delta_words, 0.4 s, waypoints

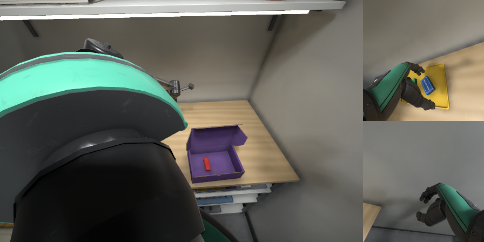R 383 172 135, 21 98 1, 96 -21 -18, 31, tips 15 24 124, 24 70 126, 6 70 125, -10 40 66, -21 39 59. L -65 550 663, 1 100 0, 44 0 -90, 86, tips 15 4 125, 24 -97 125, 6 -98 125, -10 -40 66, -21 -39 60. Base. Head 60 45. Camera 647, -1 71 70, 100 1 0

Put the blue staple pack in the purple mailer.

R up 1 close 1t500500500i500498500m500499500r500500500l500500500 L left 40 down 20 away 26 ccw 8 close 1t500499500m500500500l500500500 B500500500 E497499
